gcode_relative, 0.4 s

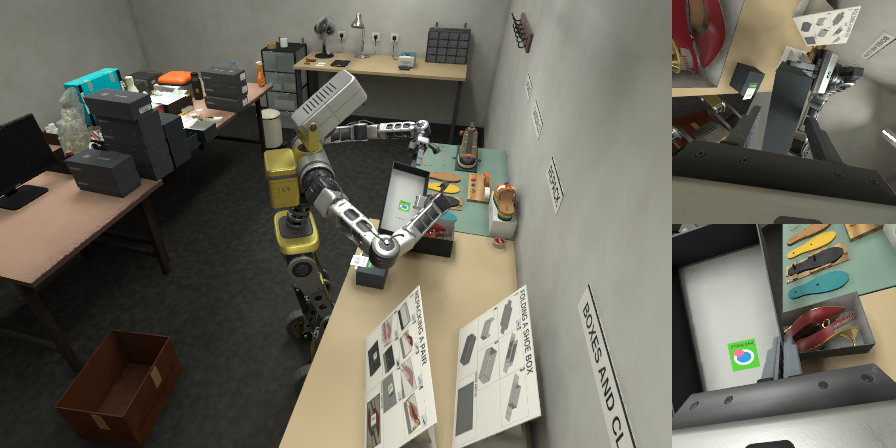R 457 -153 256, 11 79 -60, 91 -32 -26, 3. L 478 11 340, -41 -81 -43, 7 -49 87, 63. Base. Camera -133 -1363 1141, 16 79 -59, 98 -21 -1

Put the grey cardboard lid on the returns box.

T1 G91 G1 X0.0 Y0.0 Z0.0 A0.0 B0.0 C0.0 S3.3
T2 G91 G1 X-6.2 Y-12.4 Z-6.4
